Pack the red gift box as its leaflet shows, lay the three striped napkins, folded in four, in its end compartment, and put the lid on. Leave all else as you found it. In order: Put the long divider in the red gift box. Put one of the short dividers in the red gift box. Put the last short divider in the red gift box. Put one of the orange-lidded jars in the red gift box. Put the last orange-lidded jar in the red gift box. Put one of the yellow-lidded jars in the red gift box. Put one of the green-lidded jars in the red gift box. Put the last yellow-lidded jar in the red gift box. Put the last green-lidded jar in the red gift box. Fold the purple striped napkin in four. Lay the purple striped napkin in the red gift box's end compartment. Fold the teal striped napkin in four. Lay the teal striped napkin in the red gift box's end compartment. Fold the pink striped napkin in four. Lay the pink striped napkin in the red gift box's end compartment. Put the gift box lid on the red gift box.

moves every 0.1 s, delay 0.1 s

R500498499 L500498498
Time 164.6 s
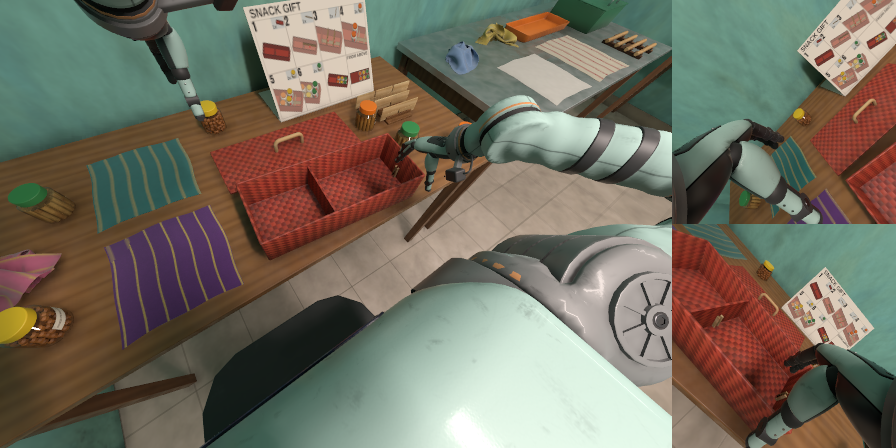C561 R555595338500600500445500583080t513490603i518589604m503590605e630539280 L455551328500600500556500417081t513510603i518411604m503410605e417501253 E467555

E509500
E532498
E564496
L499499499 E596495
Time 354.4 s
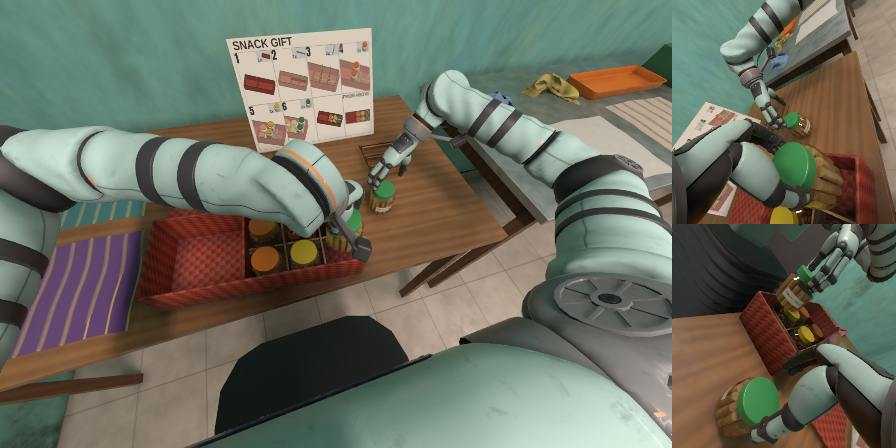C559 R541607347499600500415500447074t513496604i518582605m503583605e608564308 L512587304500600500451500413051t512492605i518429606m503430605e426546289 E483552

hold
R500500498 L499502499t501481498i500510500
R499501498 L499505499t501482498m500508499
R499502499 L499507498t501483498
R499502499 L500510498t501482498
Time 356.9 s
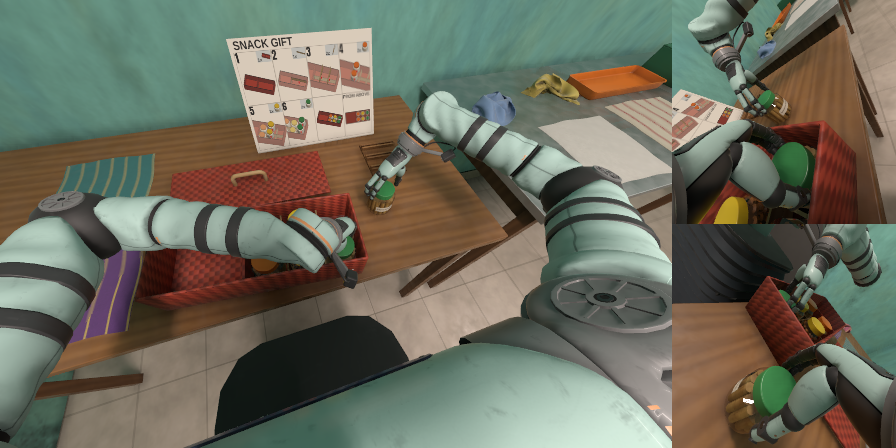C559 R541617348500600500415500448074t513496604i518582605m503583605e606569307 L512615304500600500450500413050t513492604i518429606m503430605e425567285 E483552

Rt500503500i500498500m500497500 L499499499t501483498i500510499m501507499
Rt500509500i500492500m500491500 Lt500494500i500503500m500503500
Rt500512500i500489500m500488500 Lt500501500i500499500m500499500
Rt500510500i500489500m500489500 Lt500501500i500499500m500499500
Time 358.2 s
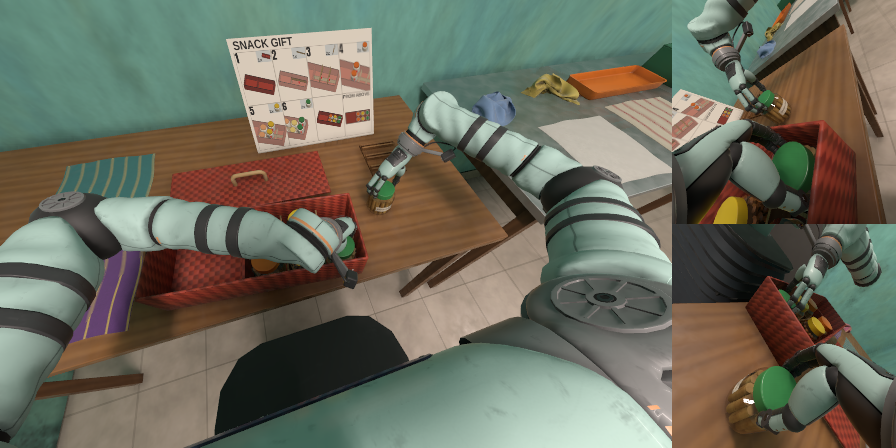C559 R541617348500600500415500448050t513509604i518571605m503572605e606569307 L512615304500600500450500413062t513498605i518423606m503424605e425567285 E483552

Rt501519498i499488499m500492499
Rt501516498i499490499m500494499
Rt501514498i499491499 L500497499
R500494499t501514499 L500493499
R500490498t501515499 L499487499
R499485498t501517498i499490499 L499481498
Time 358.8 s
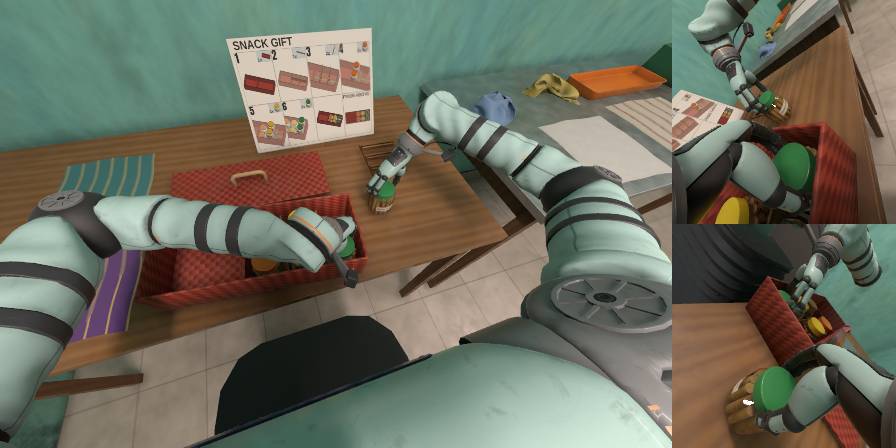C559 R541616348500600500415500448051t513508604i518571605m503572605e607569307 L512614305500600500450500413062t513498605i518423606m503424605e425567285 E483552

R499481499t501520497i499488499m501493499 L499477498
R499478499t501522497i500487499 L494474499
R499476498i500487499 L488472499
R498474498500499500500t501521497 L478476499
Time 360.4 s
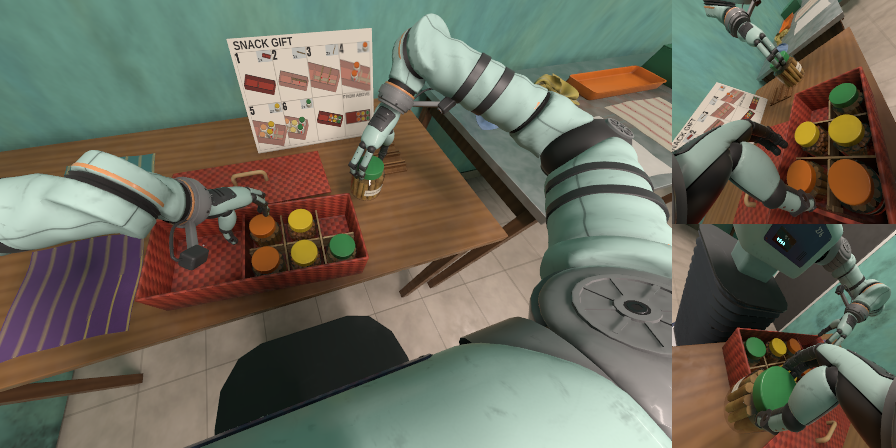C559 R524586336501600500432501427051t513508605i518571605m503571605e598555317 L466592303500600500444500417062t513498605i518424606m503424605e384548255 E483552

R478501485500491501500 L464497494500503501500
R480500486500492500500t501518498i499489499 L468497495500502501500
R483500487500493500500 L471497496500502500500
R486500489500494501500t501517498i499490499m501494499 L476498497
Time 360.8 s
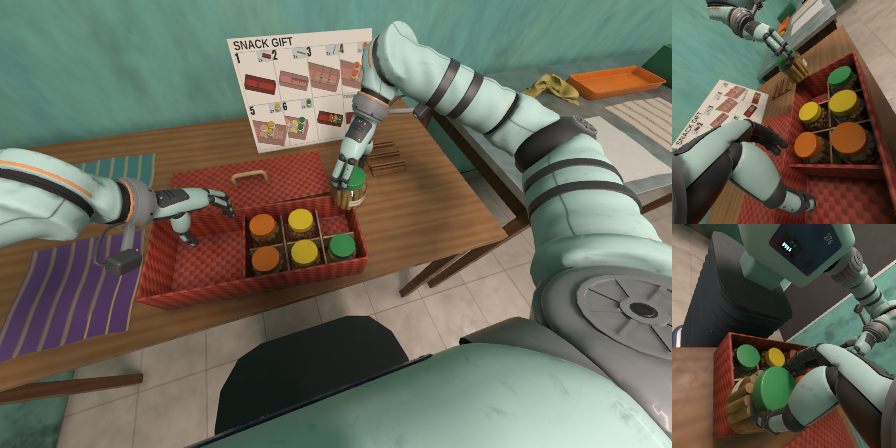C559 R515587330500600500442500418051t513508604i518571605m503571605e590557321 L450591301500600501440501420062t513498605i518424606m503424605e376544239 E483552

R489500491500496501500t501516498 L481498497499501500500
R492499493500497500500 L486498497
R494499495500497500500 L490498498500501501500
R497499497 L495498499
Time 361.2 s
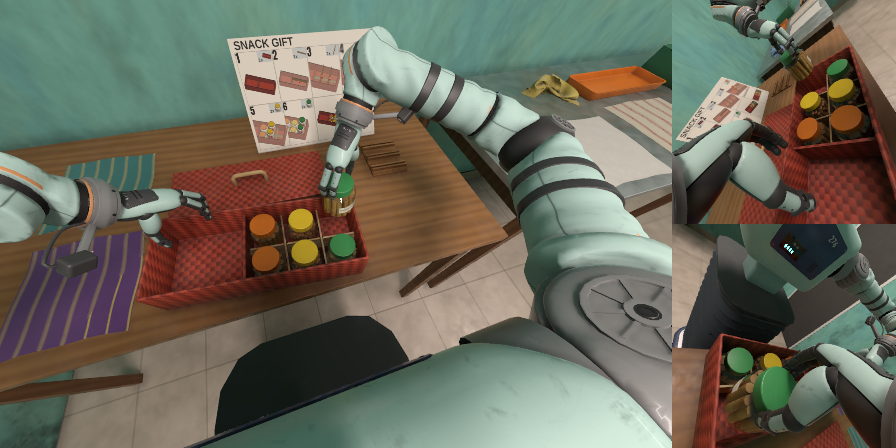C559 R509588326500600500448500414051t513508604i518571605m504571605e585558322 L441591299501600500439500421062t513498605i518424606m503424605e374541230 E483552

R500498498t501518498 L499498499
hold
hold
hold
hold
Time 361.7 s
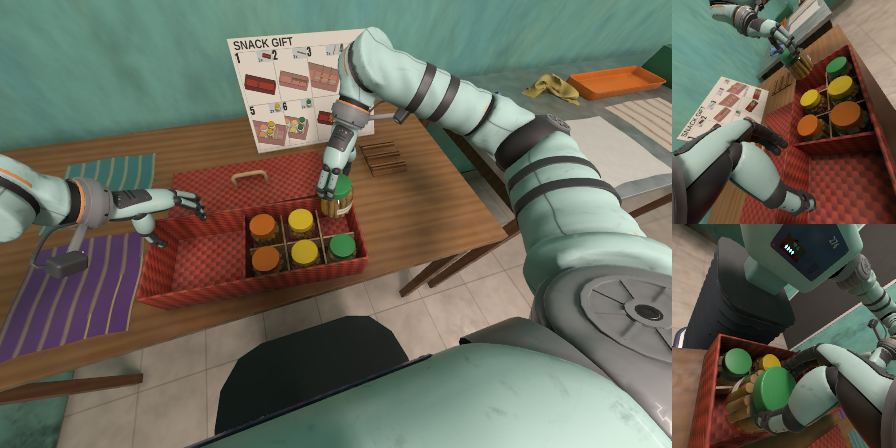C559 R508588325500600500450500414051t513508604i518571605m504571605e584558323 L439590299500600500438500421062t513498605i518424606m503424605e374541228 E483552

R501499499 L501499499
L502499499
hold
R501498500
hold
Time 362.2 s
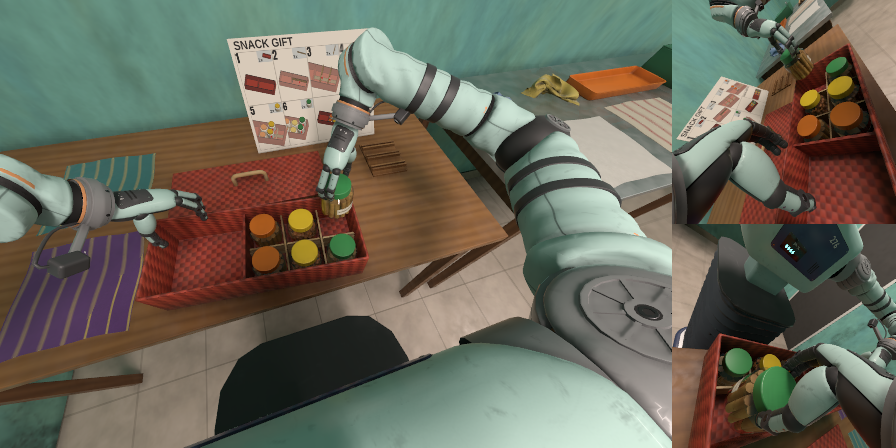C559 R508588325500600500449500414051t513508604i518571605m504571605e584558323 L440590299500600500438500421062t513498605i518424606m503424605e374541229 E483552

R501498499
R501500498
R501504499
R501508499
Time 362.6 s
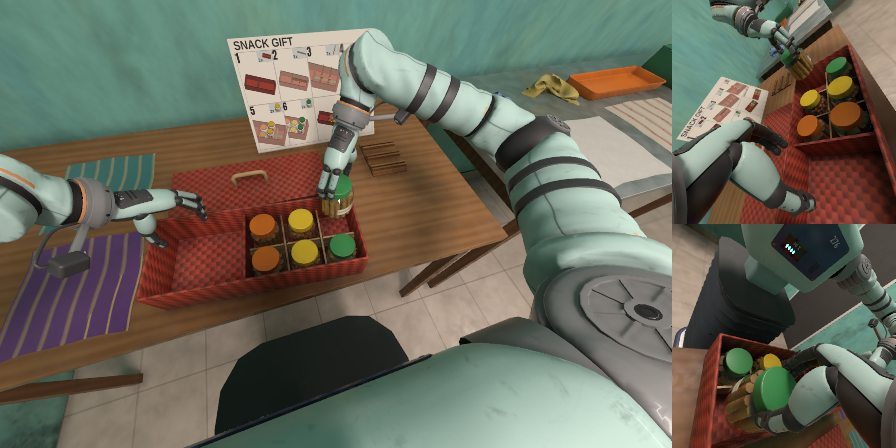C559 R509588325500600500450500414051t513508604i518571605m504571605e585558322 L440590299500600500438500421062t513498605i518424606m503424605e374541229 E483552

R500510499
R500512499
R501514499
R501515498
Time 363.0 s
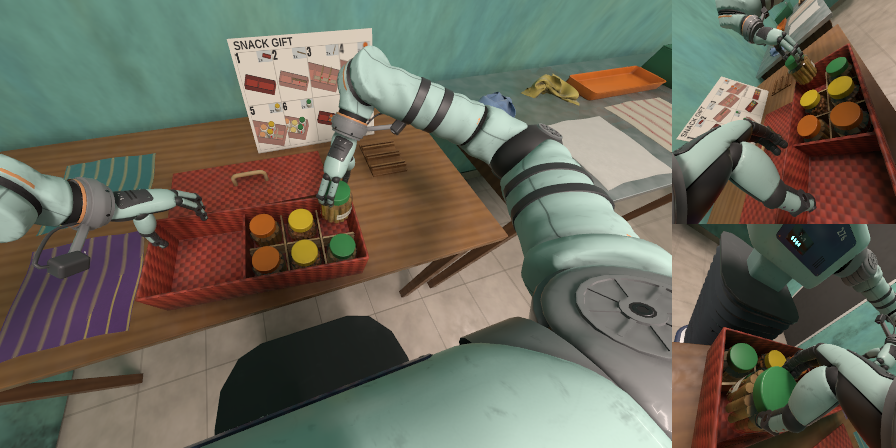C559 R509594325500600500450500414051t513508604i518571605m504571605e585562322 L440590299500600500438500421062t513498605i518424606m503424605e374541229 E483552

R501515498
R501516499
R500516499
R500516499
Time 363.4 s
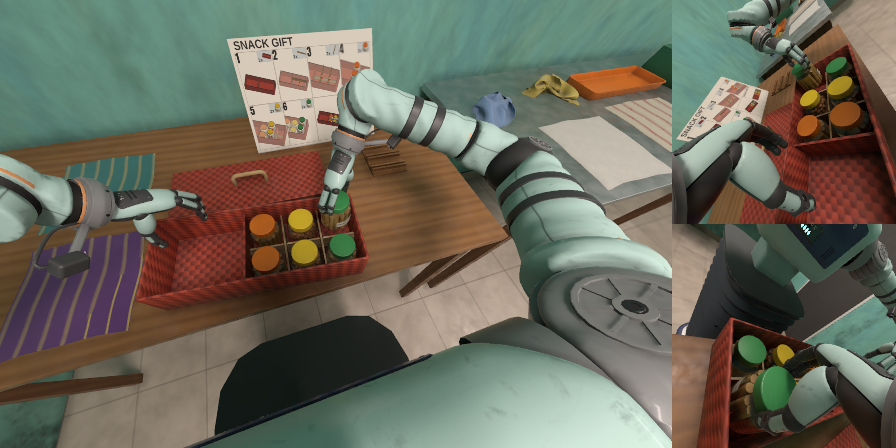C559 R509602325500600500450500414051t513508604i518571605m504571605e585567321 L440590299500600500438500421062t513498605i518424606m503424605e374541229 E483552

R501515499
R501514499
R501513499
R501512499
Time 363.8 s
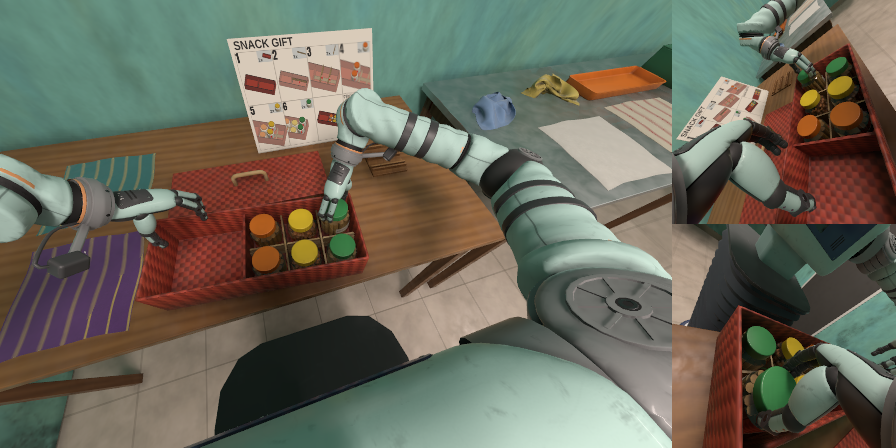C559 R509610325500600500450500414051t513508604i518571605m504571605e584571319 L440590299500600500438500421062t513498605i518424606m503424605e374541229 E483552

R500509499
R500507499
R501505499
R501502499
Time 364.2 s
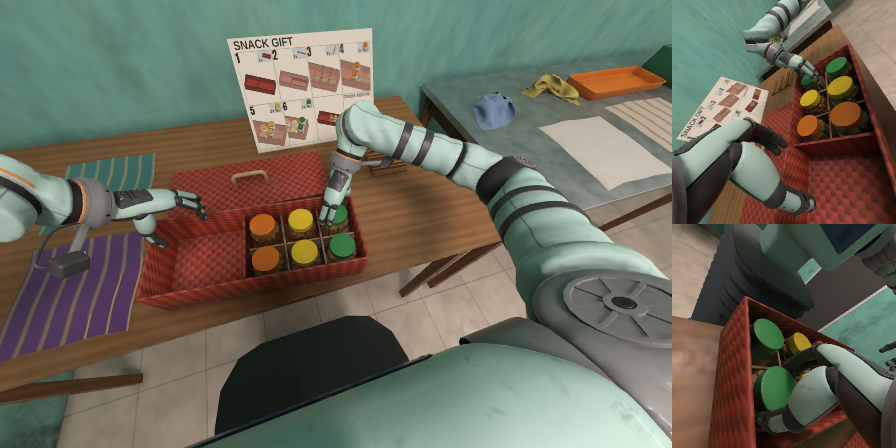C559 R509615325500600500450500414051t513508604i518571605m504571605e584575318 L440590299500600500438500421062t513498605i518424606m503424605e374541229 E483552

R500500499
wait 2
Rt501514499i500492500m500495499
Rt500505500i500497500m500498500
Rt500499500i500501500m500501500
Rt500499500i500501500m500501500
Rt500498500i500502500m500502500
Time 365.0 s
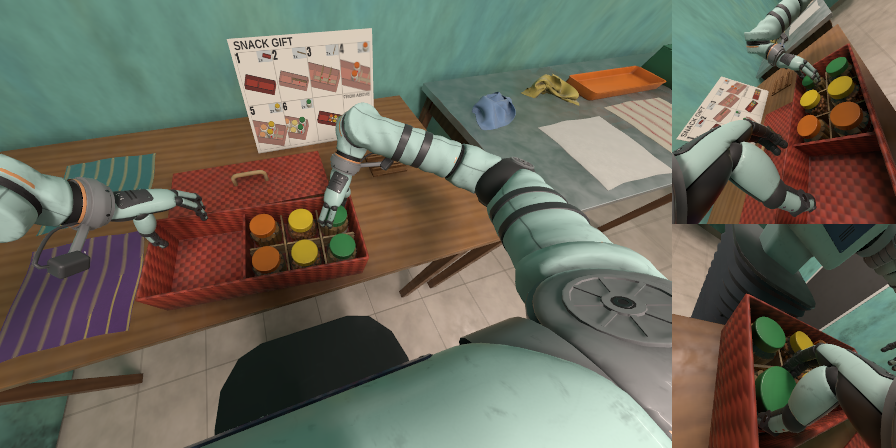C559 R508615325500600500450500414054t513506604i518573605m504573605e584575318 L440590299500600500438500421062t513498605i518424606m503424605e374541229 E483552

Rt500498500i500502500m500503500
Rt500495500i500504500m500504500
Rt500496500
Rt500498500
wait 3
R501493499
R501486499
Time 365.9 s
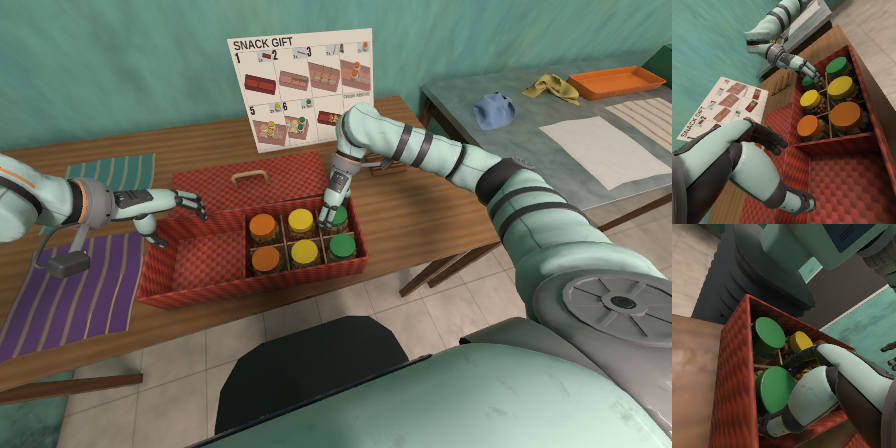C559 R509615325500600500449500414063t513502604i518577605m503577605e584575318 L440590299500600500438500421062t513498605i518424606m503424605e374541229 E483552

R501481499
R501478499500501500500
R501473500500503500500
R503471500500505500500
